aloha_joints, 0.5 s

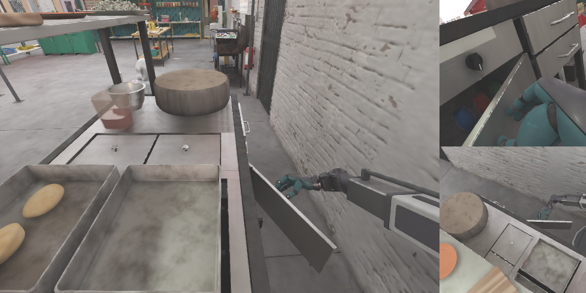R joints 0 63 137 75 -67 -39, 621 213 804, -38 79 -49, 90 43 0, 32, tips 15 23 122, 21 70 123, 4 71 123, -12 71 120, -28 72 108. Torso joints 670. Camera 65 493 1443, 82 -5 -57, -6 -100 -1
[-0.001, 1.100, 0.137, 1.307, -1.164, -0.686, 0.35, 0.015, 0.023, 0.122, 0.021, 0.070, 0.123, 0.004, 0.071, 0.123, -0.012, 0.071, 0.120, -0.028, 0.072, 0.108, 0.670]

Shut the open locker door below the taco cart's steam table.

[-0.136, 0.981, 0.097, 1.711, -0.922, -0.748, 0.14, 0.016, 0.033, 0.120, 0.021, 0.064, 0.122, 0.004, 0.067, 0.122, -0.012, 0.070, 0.120, -0.028, 0.071, 0.108, 0.670]
